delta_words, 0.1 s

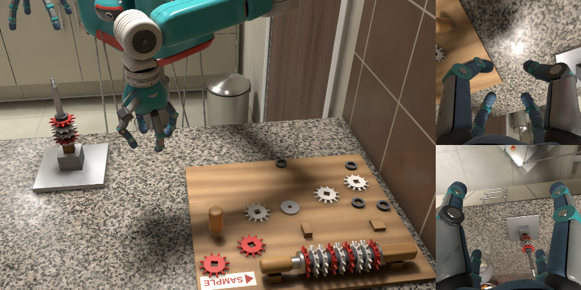R -431 390 1063, 0 100 0, 71 0 -70, 126, tips 0 -73 123, 72 0 123, 0 72 123, -72 0 123. L -133 506 720, 1 100 1, -86 2 -51, 56, tips 0 35 123, 35 0 123, 0 -35 123, -35 0 123. Base. Camera 1568, 0 59 81, 100 0 0

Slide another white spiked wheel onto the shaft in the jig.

R right 0 L right 46 down 20 near 14 tipaway 0 close 1t500500500i501500500m500500500r500500500 B500500500
